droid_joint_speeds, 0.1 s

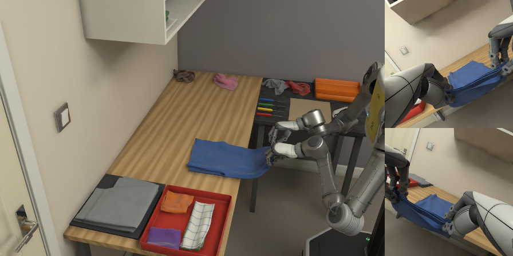R joints 9 27 -51 129 -23 -71 66, 515 -80 117, 39 22 -89, 92 -1 40, 0, tips 17 39 135, 26 54 136, 7 55 137, -11 52 132. L joints 21 34 -64 129 -23 -80 79, 514 70 121, 39 -16 -91, -92 0 -40, 0, tips 17 -41 135, 26 -56 136, 9 -58 137, -11 -51 132. Torso joints 755. Base. Camera 516 1565 1195, 21 -82 -53, -97 -24 0

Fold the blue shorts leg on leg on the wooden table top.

[0.33, 0.18, 0.21, 0.18, 0.70, -0.29, -0.23, 1.00, 0.000, 0.000, 0.000, 0.000, 0.000, 0.000, 0.000, 0.000, 0.000, 0.000, 0.000, 0.000, 0.24, -0.28, 0.16, 0.01, 0.29, -0.45, -0.10, 1.00, 0.000, 0.000, 0.000, 0.000, 0.000, 0.000, 0.000, 0.000, 0.000, 0.000, 0.000, 0.000, 0.000, 0.000, 0.000, 0.00]
